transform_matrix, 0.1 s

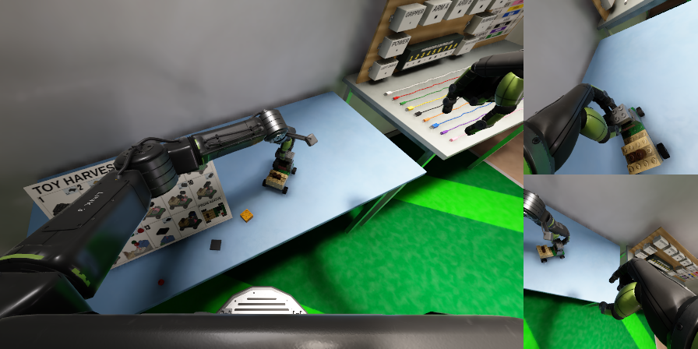R 401 -361 1172, -1 0 -100, 99 17 -1, 27, tips 15 17 124, 15 76 125, 6 43 74, -10 41 66, -21 39 60. L 588 -85 870, -1 0 -100, -91 41 1, 27, tips 15 -24 124, 24 -65 125, 6 -66 125, -10 -42 56, -22 -42 51. Base. Head 0 54. Camera 97 -4 1416, 59 0 -81, 0 -100 0
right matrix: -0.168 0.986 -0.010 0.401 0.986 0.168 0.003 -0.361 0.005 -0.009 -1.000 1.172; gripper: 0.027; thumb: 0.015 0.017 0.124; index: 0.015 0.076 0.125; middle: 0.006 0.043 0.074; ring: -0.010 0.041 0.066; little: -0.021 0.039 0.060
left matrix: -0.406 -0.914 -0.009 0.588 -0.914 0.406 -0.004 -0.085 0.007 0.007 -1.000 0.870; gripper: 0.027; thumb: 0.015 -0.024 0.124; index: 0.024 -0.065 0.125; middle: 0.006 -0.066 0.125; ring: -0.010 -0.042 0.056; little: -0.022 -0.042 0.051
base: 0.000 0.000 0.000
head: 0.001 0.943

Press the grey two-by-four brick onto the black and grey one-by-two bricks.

right matrix: -0.169 0.986 -0.009 0.401 0.986 0.169 0.003 -0.360 0.004 -0.009 -1.000 1.173; middle: 0.006 0.043 0.073; ring: -0.010 0.041 0.065; little: -0.021 0.039 0.059
left matrix: -0.402 -0.915 -0.002 0.588 -0.915 0.402 -0.005 -0.084 0.005 0.000 -1.000 0.862; gripper: 0.012; thumb: 0.017 -0.040 0.120; index: 0.023 -0.055 0.123; middle: 0.006 -0.058 0.122; little: -0.021 -0.042 0.052
